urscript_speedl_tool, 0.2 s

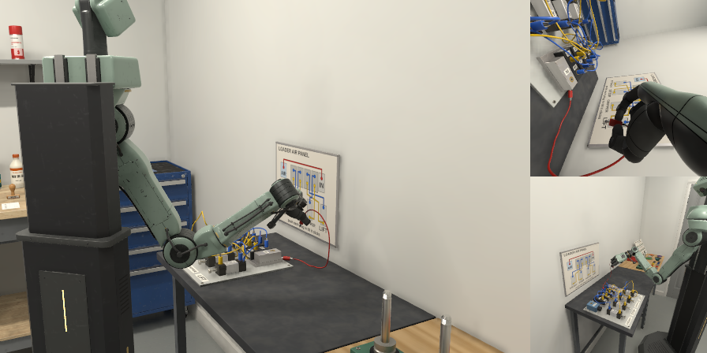R 131 468 1657, 60 67 44, -39 -24 89, 0, tips 23 41 129, 29 67 131, 8 54 76, -14 52 67. Base. Camera 651, 0 19 98, 100 0 0

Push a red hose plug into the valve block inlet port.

speedl(in_tool([0.173, 0.221, 0.003, -0.82, -0.36, -1.39]), a=5)
rq_move(255)
set_thumb([0.010, 0.004, -0.003])
set_index([0.000, 0.000, 0.000])
set_middle([0.000, 0.000, 0.000])
set_ring([0.000, 0.000, 0.000])
set_base([0.000, 0.000, 0.00])
